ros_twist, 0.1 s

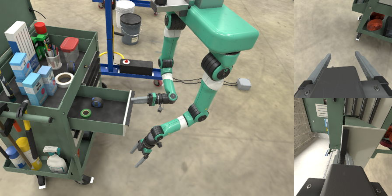R 265 -67 890, 99 -17 0, 0 0 -100, 15. L 330 199 694, 48 0 -88, 0 -100 0, 80. Base. Camera 569 762 1853, -30 -62 -72, -94 34 9

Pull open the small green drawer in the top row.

right_twist: {linear: {x: -0.036, y: 0.014, z: 0.000}, angular: {x: -0.03, y: 0.00, z: -0.04}}
right_gripper: {position: 0.034}
left_twist: {linear: {x: 0.000, y: 0.000, z: 0.000}, angular: {x: 0.00, y: 0.00, z: 0.00}}
left_gripper: {position: 0.080}
cmd_vel: {linear: {x: 0.000, y: 0.000}, angular: {z: 0.00}}
